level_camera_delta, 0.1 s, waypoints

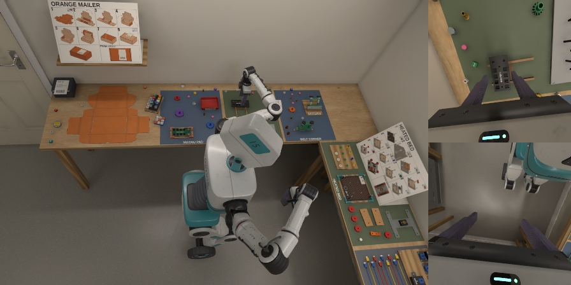R 483 1329 426, 0 100 0, -11 0 99, 128. L 340 1537 1262, 0 100 0, 7 0 -100, 68. Base. Camera 2394, 8 86 51, 100 -10 0

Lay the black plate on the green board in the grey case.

R500501500 L494532498499502500500 B500500500
